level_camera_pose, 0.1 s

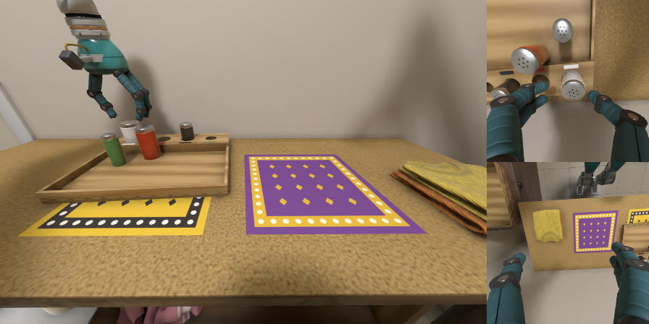R 284 -181 213, 0 100 0, -100 0 0, 126, tips 0 -75 146, 12 74 147, -12 74 147. L -292 85 415, 0 99 14, -100 -1 8, 61, tips 0 40 145, 12 -38 147, -12 -39 147. Base. Head 0 29. Camera 1044, 0 48 88, 100 0 0
R571455303500600500400500500126t500500500i500500500m500500500 L427521354500599514400499508061t500500500i500500500m500500500 B500500500 E500500

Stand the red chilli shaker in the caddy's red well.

L432520350502599513403499523065t500502500i500498500m500498500
